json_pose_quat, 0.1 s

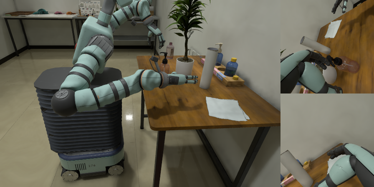R 482 -379 874, 63 75 -21, 77 -64 0, 81, tips 13 -10 103, 18 89 104, 3 90 105. L 422 -75 930, 7 16 -98, -75 66 5, 54, tips 13 -6 105, 20 -72 106, 5 -72 105. Base. Camera 174 -1037 1180, 15 86 -49, 99 -16 2
{"right": {"position": [0.482, -0.379, 0.874], "rotation": [0.267, -0.704, -0.328, -0.570], "gripper": 0.081, "thumb": [0.013, -0.010, 0.103], "index": [0.018, 0.089, 0.104], "middle": [0.003, 0.090, 0.105]}, "left": {"position": [0.422, -0.075, 0.930], "rotation": [0.065, -0.409, 0.908, 0.058], "gripper": 0.054, "thumb": [0.013, -0.006, 0.105], "index": [0.020, -0.072, 0.106], "middle": [0.005, -0.072, 0.105]}, "base": [0.000, 0.000, 0.000]}

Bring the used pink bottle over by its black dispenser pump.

{"left": {"position": [0.439, -0.106, 0.929], "rotation": [0.125, -0.421, 0.896, 0.075], "gripper": 0.036, "thumb": [0.014, -0.023, 0.104], "index": [0.020, -0.063, 0.106], "middle": [0.005, -0.065, 0.104]}}
